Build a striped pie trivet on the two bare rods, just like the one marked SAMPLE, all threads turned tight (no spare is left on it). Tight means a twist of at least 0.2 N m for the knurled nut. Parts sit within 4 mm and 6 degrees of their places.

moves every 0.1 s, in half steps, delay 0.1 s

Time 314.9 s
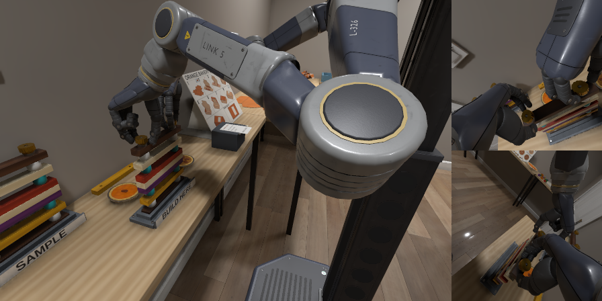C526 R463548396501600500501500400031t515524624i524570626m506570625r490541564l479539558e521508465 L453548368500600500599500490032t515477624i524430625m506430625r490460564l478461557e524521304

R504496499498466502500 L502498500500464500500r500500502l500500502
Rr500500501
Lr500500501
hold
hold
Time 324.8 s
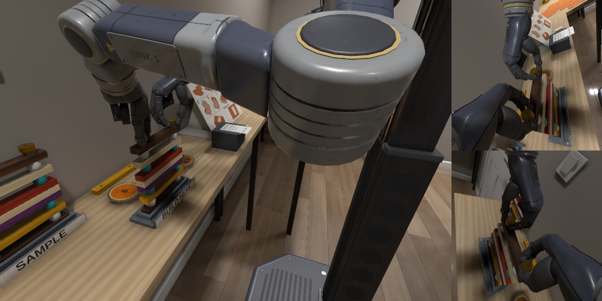C526 R463548395500600499407500462015t515532624i524560625m507566625r490543556l478542551e528518470 L453548367500600501519501402016t517467624i523438625m506435626r490457556l478458551e518506298

R501500506500528500500 L502500502498524500500
R503498506500526500500 L504500501498522500500e481490507
R503498506 L504500501500510500500
R503498506500504500500t505527489i497486494m498482492
hold
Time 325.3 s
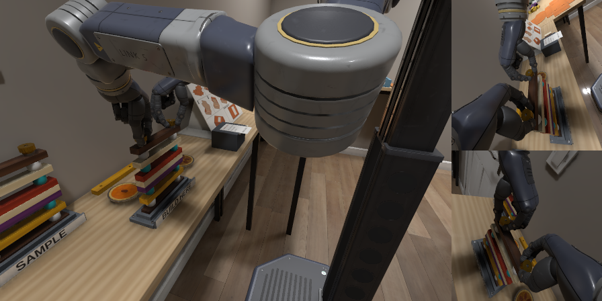C526 R463548395500600499403500477015t515532623i524560625m507566625r490543556l478542551e528519468 L453548367500600500506500400016t517467624i523438625m505435625r490457556l478458551e515505299

hold
R501498506502518500500 L502500502500514500500t498472488i498515494
R501498506502530500500 L502500502500526500500
R501498506500524500500 L502500502500520500500
hold
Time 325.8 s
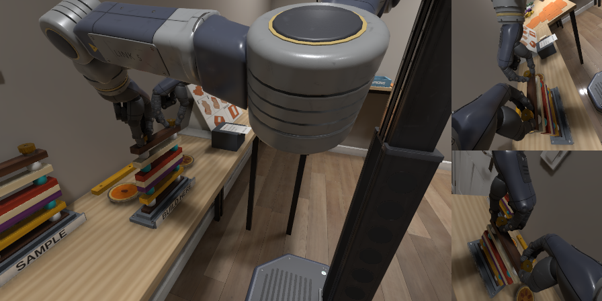C526 R463548395499600500401499490015t515532623i524560625m506566625r490543556l478542551e527518465 L453548367500600501495501400015t516467624i523438625m505435625r490457556l478458551e512505300

hold
hold
R503498508502516498500e492490489 L504500501498516500500
R503500506502530498500e489488479 L504502501498528500500
R501500506500524500500 L502502502500522500500
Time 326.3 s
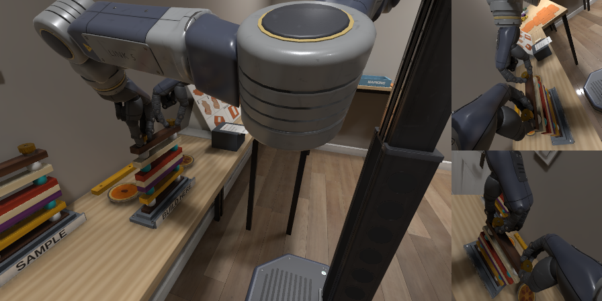C526 R463548395500600499400500499015t514532624i524560625m506566625r490543556l478542551e526517463 L453548367500600500486500401015t516467624i523439625m505435625r490457556l478458551e509504302

hold
R503498508
hold
R503498508502504500500 L504500501500502500500
R503500506502518500500 L502502502500514500500
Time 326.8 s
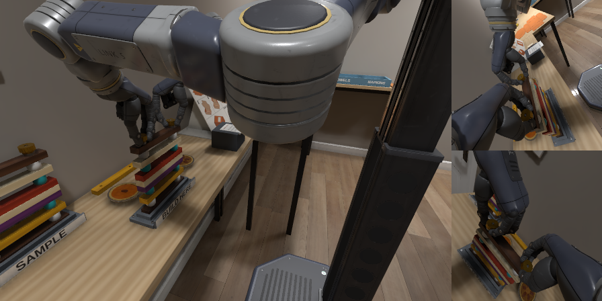C526 R463548395499600499400499506015t514532624i524560625m506566625r490543556l478542551e526517462 L453548367500600501480501402015t516467624i523439625m505435625r490457556l478458551e509503302

R503500506500530498500 L502502502498526500500t498472488i498513495
R503498506500524498500 L502502502498520502500e481488509
hold
L502502502500502500500
Rt508527489i497487495
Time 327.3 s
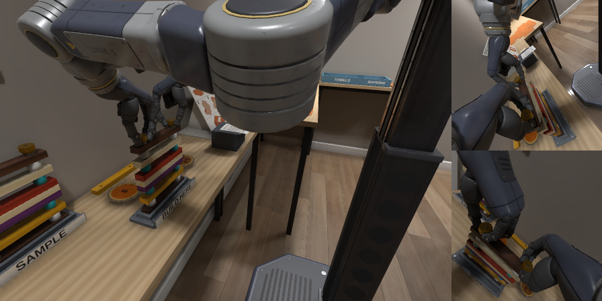C526 R463548395499600499402500521015t514532623i524559625m506566625r490543556l478542551e525517458 L453548367500600500468500405015t516467624i523439625m505435625r490457556l478458551e506502304

hold
R503500508502504500500 L502502502500502500500
R503500508502518500500 L502502502500514500500
R505498507500530498500 L503502504500526500500
R505498507500524498500 L503502504498520500500
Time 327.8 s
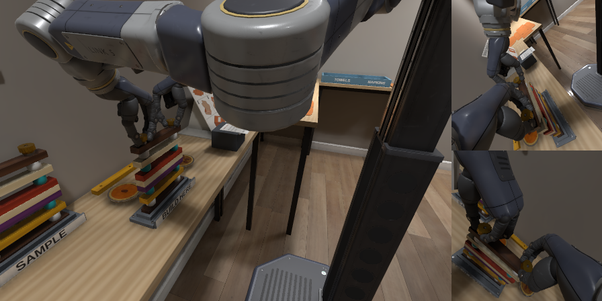C526 R463548395499600500404499529015t516532624i523560625m506565625r490543556l478542551e525516455 L453548367500600501461501408015t515467624i524439625m505435625r490457556l478458551e503501305

hold
Rt503527489
L503502504500500502500
hold
hold
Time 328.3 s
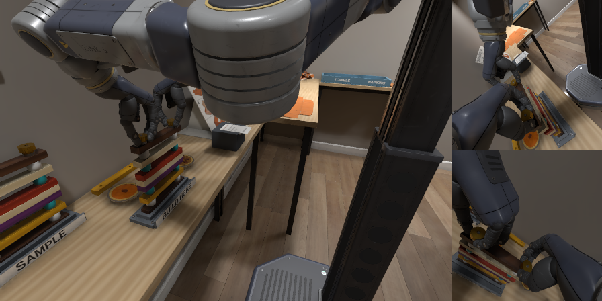C526 R463548395499600499407499536015t517532624i523560625m505565625r490543556l478542551e525516454 L453548367500600500456500410015t515467624i524439625m505435625r490457556l478458551e503501306

Lt497472488m500517492
hold
R505500505502512498500t502527489 L502502502500512500500
R505500505502526498500 L503502504500526500500
R505498505500524500500 L501502504500524500500
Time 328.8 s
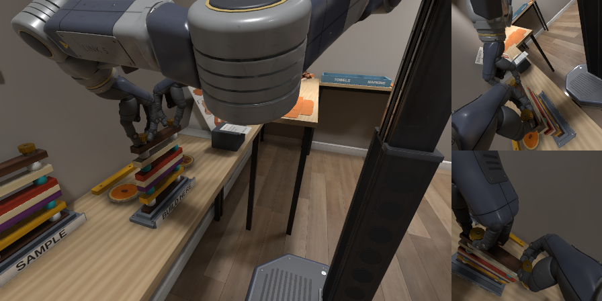C526 R463548395499600500409500541015t517532624i523560625m505565625r490543556l478542551e525515452 L453548367500600500451500413015t514467624i524439625m505435625r490457556l478458551e501500307

L501502504500512500500
hold
hold
R505498503500500500500t501526489 L504498501
hold
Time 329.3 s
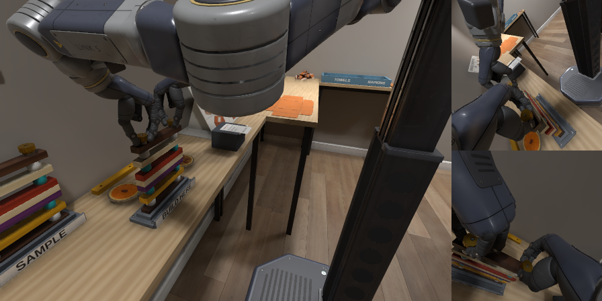C526 R463548395499600499412499548015t516532624i523560625m505565625r490543556l478542551e525515451 L453548367500600501444501417015t514467624i523439625m505435625r490457556l478458551e500500308

hold
hold
R504498501500500500500 L504498501
hold
hold
hold
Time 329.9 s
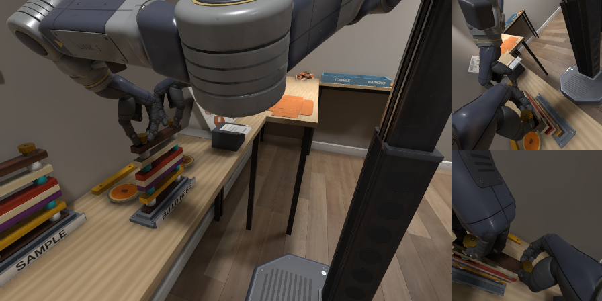C526 R463548395498600499412499548015t516532624i523560625m505565625r490543556l478542551e525515450 L453547367500600500444500417015t513467624i523439625m505434625r490457556l478458551e500500308

R504498501500500500500 Lt500472488m501518492
hold
Rt500526489i499487495m500482491
hold
Rt500525490i498488496m500483492 Lt501473489i498512496m498517493
Rt500513496i498495498m500492497 Lt500487496i499506498m499508497
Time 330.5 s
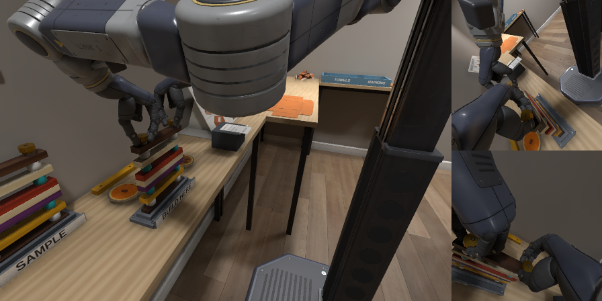C526 R463548395498600499412499548015t515532624i524559625m506565625r490543556l478542551e525515450 L453547367500600500444501417016t514468624i524439625m507434626r490457556l478458551e500500308

Rt501500500i499501500m499500500 Lt500501500i500499500m501500500
Rt500499500i500502500m500502500 Lt500502500i500498500m501499500
Rt500498500i500503500m500503500 Lt500502500i500497500m501497500
Rt500497500i500504500m500503500 Lt499503500i500497500m500496500
Rt500492500i500509500m500506500r500499502l500499502 Lt500508500i500493500m499494500r500501502l500501502
Rt499492500i500509500m501504500r500499503l500499503 Lt500508500m499497500r500501504l500501503
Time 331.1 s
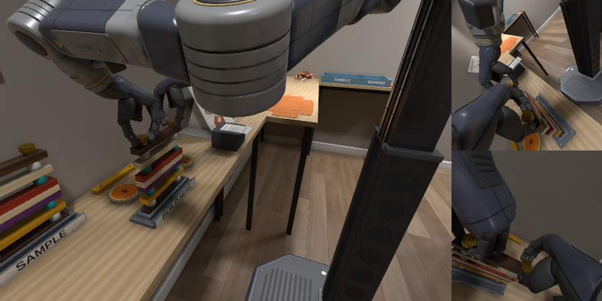C526 R463548395498600499412499548026t516527624i524566625m505570625r490542556l478542551e525515450 L453547367500600500444501417028t514474624i524434625m508429626r490458556l478458551e500500308

Rm501501500r500498507l501498506 Lt501506500m499500500r500503505l501503504
Rt500499500i500502500r500499506l500499504 Lt501501500i500498501r500501506l501501505
hold
Ri500499500r500500502l500500502 Lr500500504l500500503
Rr500500502
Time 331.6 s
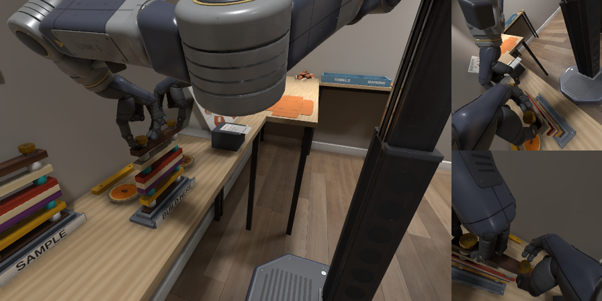C526 R463548395498600499412499548034t515522624i524572625m506571625r490541563l478540557e525515450 L453547367500600501443501418034t515478624i524429626m507429626r490459564l479460557e500500308

R502498502r500500502 Lr500500502l500500502
Rr500500502l501500501
Lr500500501
Rl500500501
Rl500499501
R504498501502500498500 L504496501
hold
R502498500500500498500
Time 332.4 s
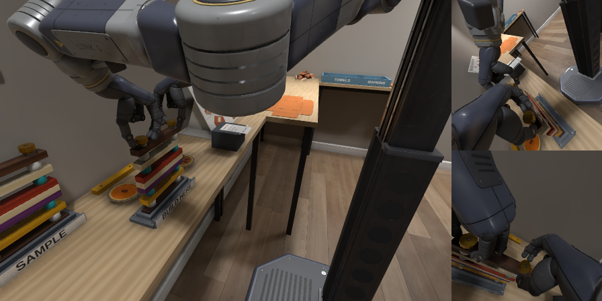C526 R463548395499600500412499548033t515522624i524571625m506571625r490540566l479539559e524515450 L453547367500600501443501417034t515478624i524429626m507429626r490460566l478460559e500500308

hold
hold
R505498503500494500500 L500502502500494500500
R505498505500484500500 L498504502500484500500
R503500506500458500500 L500502502498458500500
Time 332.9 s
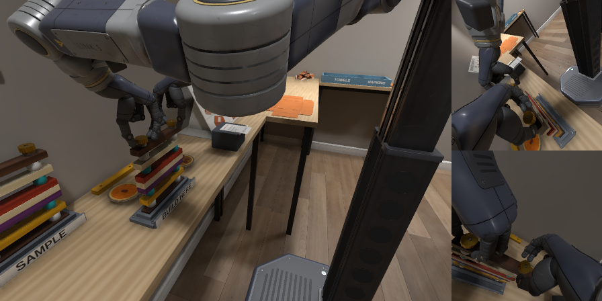C526 R463548395500600500411500545033t515522624i524571625m506571625r490540566l479539559e525515451 L453548367500600501446501416034t515478624i524429626m507429626r490460566l478460559e501501307

R503500504500432500500 L502498502498432500500e553520464
R505498503500420500500 L504498501500420502500
R504496501498418502500e512508565 L504498501500418502500e563520464
R504498501498418500500 L502498502500418500500
R502500502500418500500 L502498502502418500500
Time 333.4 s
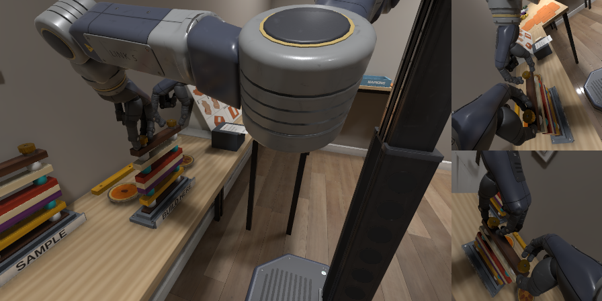C526 R463548395500600500402500481033t515522624i524571625m506571625r490540566l479539559e528518468 L453548367500600499509499400034t515478624i524429626m507429626r490460566l478460559e517506298

R500500502500418500500 L502498502502420500500
R500498502498424500500 L502498502500424500500e536502484
R502496502498452500500 L504498501500452500500
hold
L502498502
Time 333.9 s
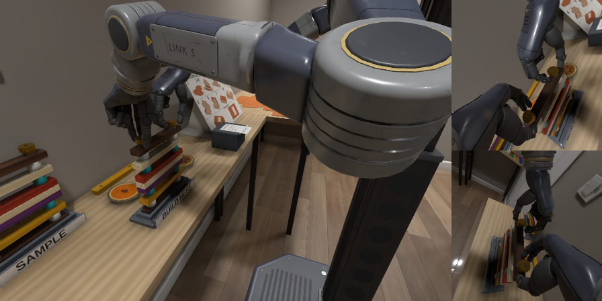C526 R463548395500600500429500429033t515522624i524571625m506571625r490540566l479539559e528517474 L453548367499600500563500422034t515478624i524429626m507429626r490460566l478460559e525508295

L502498502500500500500
hold
Rt500503500i500497500m500496500 Lt500496500i500506499m499505499
Rt500504500i500496500m500495500 Lt500495500m499506499
Ri500496500m500495500 Lt500495500i500506500m500506500
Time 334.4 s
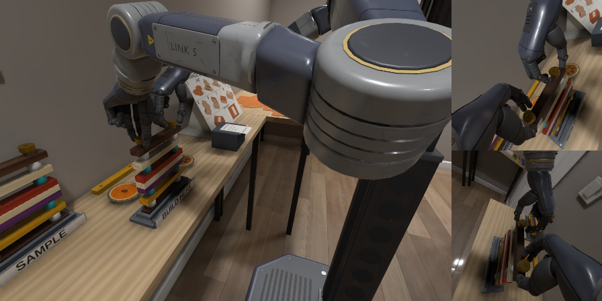C526 R463548395500600500429500429029t515525624i524569625m506568625r490540566l479539559e528517473 L453548367500600500563500422027t515475624i524434625m506433625r490460566l478460559e525508295

R502500502t500503500i500496500m500495500 Lt500496500i500504500m500505500
Rt500503500i500496500m500495500 L502500500t500496500i500504500m500505500
Rt500503500i500496500m500495500 Lt500501500i500505500m500505500
Rt500503500i500501500m500500499 Lt500501500i500502500m500500499
Rt500499500i500499500m500498499 Lt501488497i499504499m500505498r500500499l501500499
Rt500511497i499494498m500493497r500500499l500500499 Lt502475492i498509496m499509495r500500497l501500498
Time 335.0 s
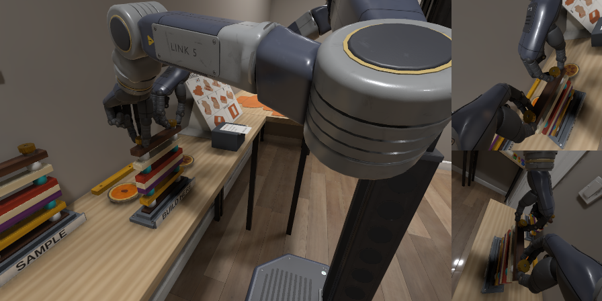C526 R463548395500600500429500429021t516528624i524566625m506564625r490540566l479539559e528517473 L453548367500600500563500422021t515474625i524439626m506437625r490460566l478460559e525508295

Rt502522493i498488496m500487495r500500497l501500497 Lt502475492m499511496l501500497
Rt503529489i498484495m499484493 Lt502479493m499510496r500500497
Rr500500497l501501497 Lt502479493i498510497r500500497l500500498
R504498501500504500500m499484493r500500497l501501497 L502498502500504500500m500510496r500500497l500500498
R504498501500522500500i497486495 L502498502500522500500r500500497l500500498
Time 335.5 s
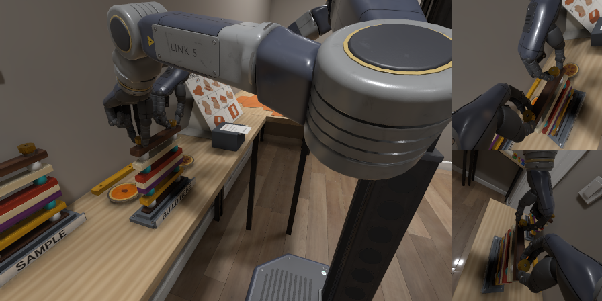C526 R463548396500600500429500430016t515531624i525563625m506562625r490540562l479539556e528517473 L453548367500600500563500422017t515470624i524438625m505438625r490460562l479460556e525508295

R504498501500540500500r500500497l500500498 L502498502500540500500
R504498501500530502500 L502496502500532500500r500499497l500499498
R502498502500512502500t506528489r500500497l500500498
Rt506521492i497489496m499489495 L505498503t498476492i498513496m500510496l500499498
Rt506521493r499501498l500501498 Lt498473490i498514495m500511495r499499498l500499498
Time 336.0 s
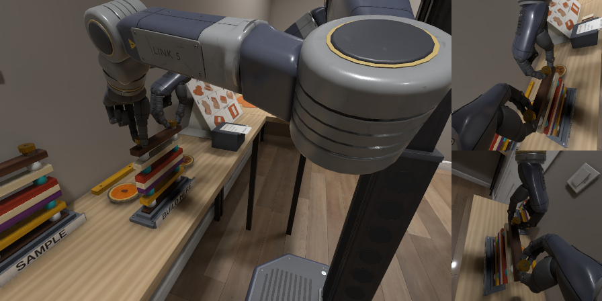C526 R463548395500600500416500445016t513531624i525563625m506561625r491540558l479540553e529518472 L452548367500600500545500411017t518471624i523438625m506439625r490459558l479459553e522507296

R502498502500502500500t507525490i497487495m499487494 L505498503500502500500t499470488i498516494m500512494
R502498502500516500500t507528488i497485495m500486493e495494497 L505498503500516500500t498470488r500499499
R502498502500528500500r500501499l500501499 L505498503500528500500r500498499
R502498502500520500500t508528488m500487494 L505498503500522500500i497515494
R504498499500508500500r500502499
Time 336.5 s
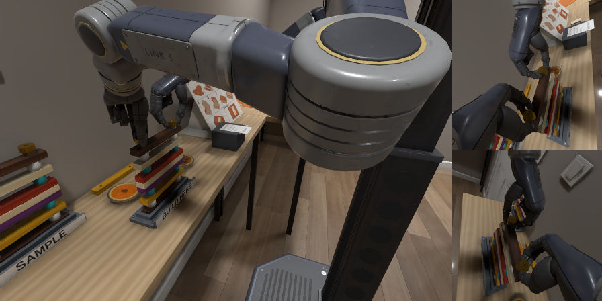C526 R463548396500600500410500457015t512531623i524563625m506560625r490542556l478541551e528518471 L452548367500600500534500406016t518470624i524439625m506439624r490457556l478458551e520507297

hold
hold
Rt508522493i498489497m500490496 Lt497477492i498511496m500509497
R502498502t503508498i499496499m500497499 Lt499492498i500504499m500503499
Rt500499500i500501500m500501500 Lt500501500i500499500m500499500
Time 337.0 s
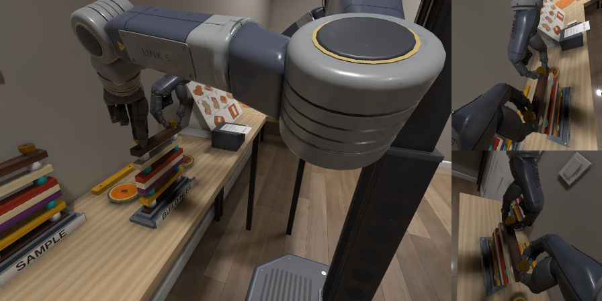C526 R463548395500600500410500457017t512530624i524563625m506560625r490543556l478542550e528518471 L453548367500600500533500406017t518471624i523438625m505439625r490457556l478458551e520507297

Rt500498500i500502500m500502500 Lt500502500i500498500m500498500
Rt500498500i500503500m500503500 Lt499503500i500497500m500496500
Rt500497500i500504500m500504500 Lt499503500i500496500m500496500
Rt502494500i500507500m500509500r500499502l501498502 Lt498506500i500493500m500492500r500502504l500500503
Rt503495500i500505500r500498506l500498505 L502498500t498504500m501493500r500501504l500501503
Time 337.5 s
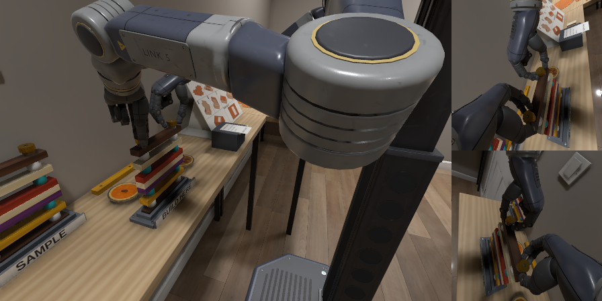C526 R463548396500600500409500458027t512525624i524568625m506566625r490543556l478541551e528518471 L453548368500600500533500405028t518476625i524433625m505433625r490457556l478458552e520507297

Rm500505500r500499504l500499504 Lt498502500i500496500r500502507l501502506
Rt502499501r500497504l500499506 Lr500501504
Rr500498504 Lt499499500r500500503l500500503
Rl501500504 Lr500500502l500500502
Rl501500502 Lr500500502
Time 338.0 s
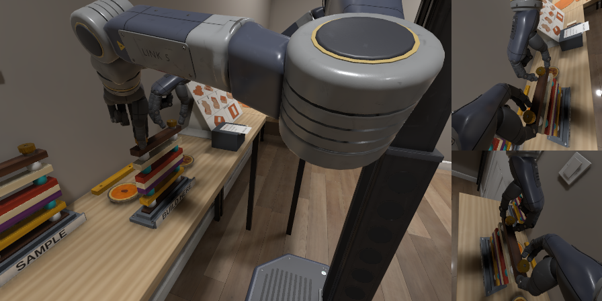C526 R463548396500600500409500458034t515522625i524571625m506571625r490539564l479539559e528518471 L453548367500600500533500406034t516478625i524429625m506429625r490459564l478460558e520507297

Rr500501501 Lr500500502
Rr500501501 Lr500500502l501500501
R504496501r500501501 L502496502r500501501
R504482501 L504480499r500501501
R509464503r500500501 L503458495e493476491
R525450506 L504430483e494460485
R545446513 L507410469e499454482
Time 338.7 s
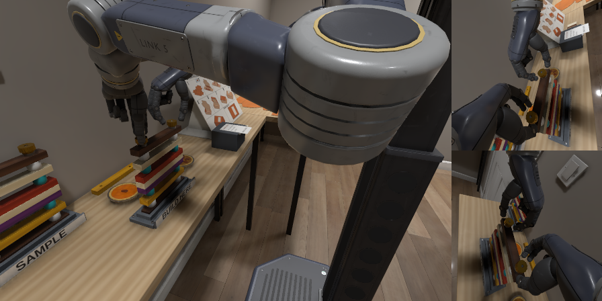C526 R464543396500600500409500458034t515522625i524571625m506571625r490540566l479539560e527516472 L453542366500600500533500406034t515478625i524429625m506429625r490460566l479460559e519502295

R570454520 L508408460e505456481
R589468525 L508418460e504462485
R591480529 L507440469e504472489
R583488528 L505464481
R560492521 L503484493
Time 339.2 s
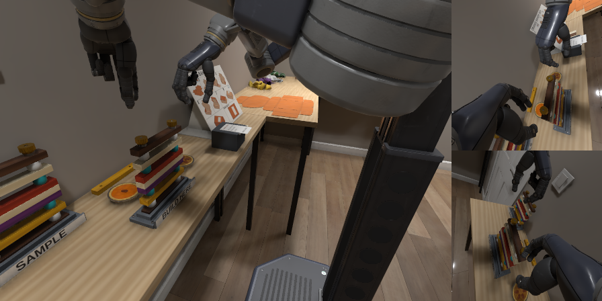C526 R484534402499600499409499458034t515522625i524571625m506571625r490540566l479539560e533521479 L454522357500600500533500406034t515478625i524429625m506429625r490460566l479460559e521493291

R536496513
R517500506
R508500501
hold
R504498501
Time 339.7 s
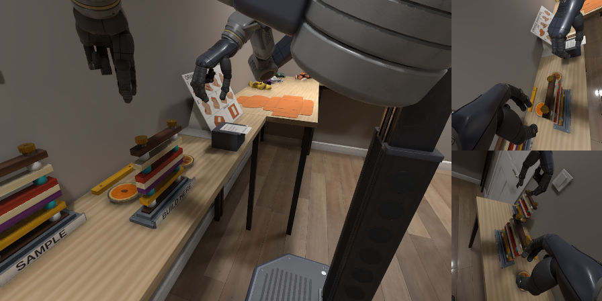C526 R490533404500600500409500458034t515522625i524571625m506571625r490540566l479539560e534522480 L454521356500600500533500406034t515478625i524429625m506429625r490460566l479460559e521493291

hold
hold
hold
hold
hold
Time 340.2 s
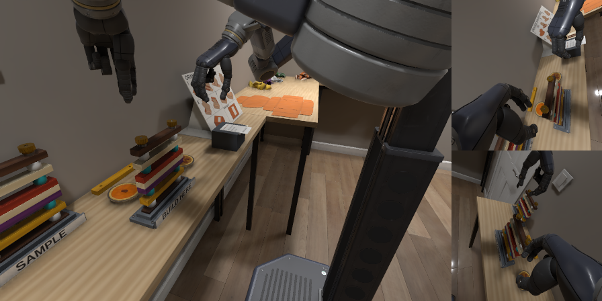C526 R490533404500600500409500458034t515522625i524571625m506571625r490540566l479539560e534522480 L454521356500600500533500406034t515478625i524429625m506429625r490460566l479460559e521493291

hold
hold
hold
hold
hold
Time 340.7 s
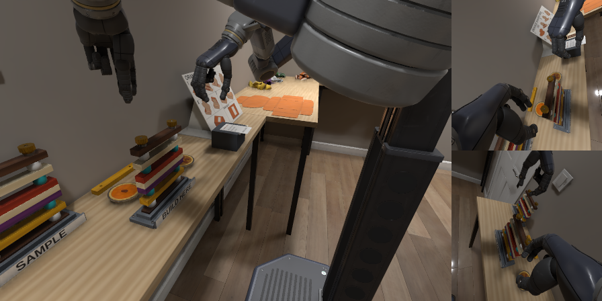C526 R490533404500600500409500458034t515522625i524571625m506571625r490540566l479539560e534522480 L454521356500600500533500406034t515478625i524429625m506429625r490460566l479460559e521493291

done
